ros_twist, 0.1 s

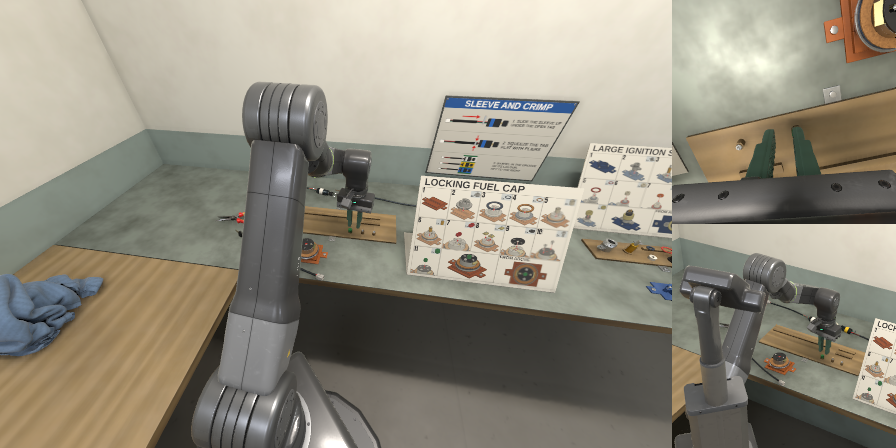R 390 -472 70, 0 0 -100, 80 60 0, 19. Camera -100 -51 643, 61 -43 -67, -58 -82 0

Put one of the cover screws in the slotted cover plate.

twist: {linear: {x: -0.019, y: -0.096, z: -0.066}, angular: {x: -0.01, y: 0.04, z: 0.42}}
gripper: {position: 0.016}
